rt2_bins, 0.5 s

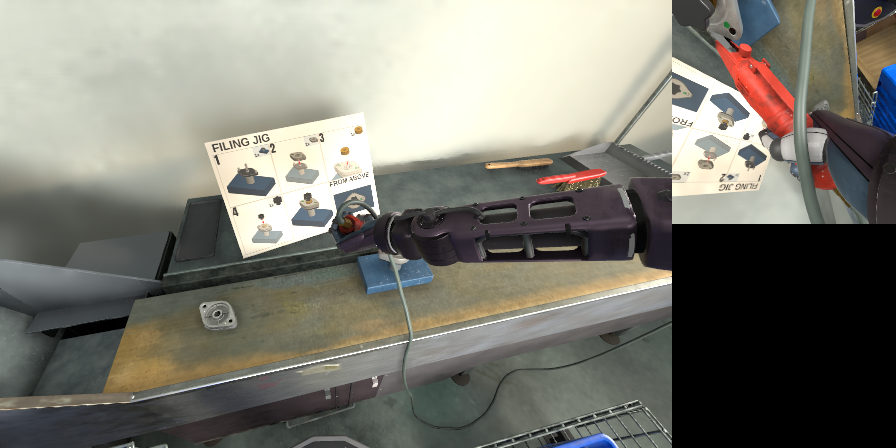R 476 161 230, 57 82 4, -39 32 -87, 0, tips 46 50 81, 21 41 96, 6 21 71, -6 22 73, -16 23 70. Base. Head 22 45. Camera 128 30 578, 66 26 -71, 37 -93 0

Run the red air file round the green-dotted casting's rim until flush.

0 130 127 128 128 128 128 255 128 128 128 128 128 128 128 128 128 128 128 128 128 128 128 128 128 128 128 128
